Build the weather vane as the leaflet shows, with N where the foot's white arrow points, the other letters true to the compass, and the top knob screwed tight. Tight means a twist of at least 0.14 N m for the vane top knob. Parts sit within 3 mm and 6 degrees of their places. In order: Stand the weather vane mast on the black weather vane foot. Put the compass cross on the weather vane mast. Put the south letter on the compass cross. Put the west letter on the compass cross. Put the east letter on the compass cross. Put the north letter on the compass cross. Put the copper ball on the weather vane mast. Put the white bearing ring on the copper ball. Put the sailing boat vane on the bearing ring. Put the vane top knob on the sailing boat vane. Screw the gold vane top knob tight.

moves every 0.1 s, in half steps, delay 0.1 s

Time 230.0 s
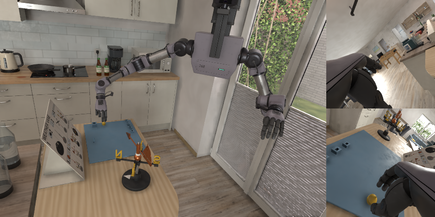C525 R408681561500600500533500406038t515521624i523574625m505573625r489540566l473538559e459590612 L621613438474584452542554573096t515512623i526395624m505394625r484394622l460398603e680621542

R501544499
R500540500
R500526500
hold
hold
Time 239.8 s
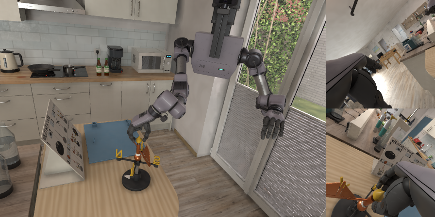C525 R483634439500600500404501473030t514524624i522570625m505570625r489540563l473539556e531603523 L621613438474584452542554573096t515512623i526395624m505394625r484394622l460398603e680621542

R499500501500388500500t501500500r500500502l500499503
R499498499499388499500
R499498499499388499500
R500498500499390499500
R500500500499388499500
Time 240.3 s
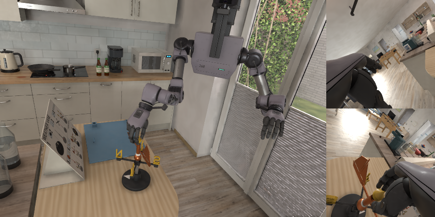C525 R482634439499600501472501404031t515524624i522570625m505570625r489540566l473538560e520610531 L621613438474584452542554573096t515512623i526395624m505394625r484394622l460398603e680621542

R500500500500388497500
R499498499500388497500
R499498499500390497500i500499500
R500498500499406496500t500503500i500496500m500496500
R500496500500436497500t500504500i500495500m500495500
